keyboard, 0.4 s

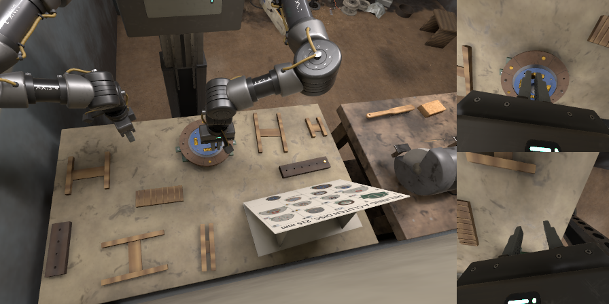R -292 766 449, 0 100 0, -54 0 84, 43. L 24 757 406, 0 100 0, -98 0 -19, 9. Base. Camera 878, 8 89 45, 100 -9 0

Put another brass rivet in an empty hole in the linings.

L> a82 f23 w1 x9
